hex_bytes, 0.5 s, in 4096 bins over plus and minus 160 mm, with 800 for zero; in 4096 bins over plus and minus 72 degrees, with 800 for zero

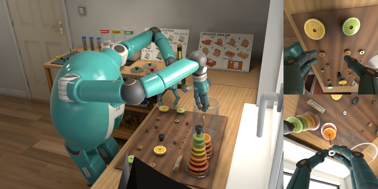R 237 620 1096, 16 98 9, -22 -5 97, 10, tips 0 -14 145, 12 12 146, -12 14 147. L 105 784 1445, -14 95 -27, 87 -1 -49, 69, tips 0 43 146, 12 -43 147, -12 -43 147. Base. Camera 880, -3 44 90, 100 6 0

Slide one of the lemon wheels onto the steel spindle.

800800800800800800FFF800800800800800800800800800A8B5D38768498018B5745800800800800800800800800800800800800
